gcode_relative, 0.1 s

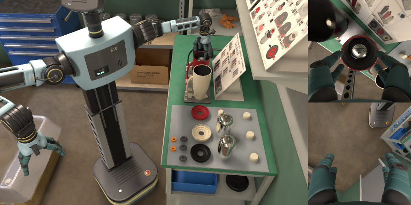R 380 -418 496, 0 0 -100, 0 100 0, 112, tips 19 -66 131, 19 66 131, -19 66 131, -19 -66 131. L 43 679 274, 0 1 -100, 100 -3 0, 77, tips 18 46 131, 19 -47 131, -19 -47 131, -19 46 131. Base. Camera 1029 -362 1284, -58 38 -72, 58 81 -4

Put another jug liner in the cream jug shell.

T2 G91 G1 X8.4 Y-4.3 Z2.8 A0.0 B0.0 C0.3 S89.0
T2 M100 (thumb) 0.0 3.6 0.0
T2 M100 (index) 0.0 -3.0 0.0
T2 M100 (middle) 0.0 -3.2 0.0
T2 M100 (ring) 0.0 3.3 0.0
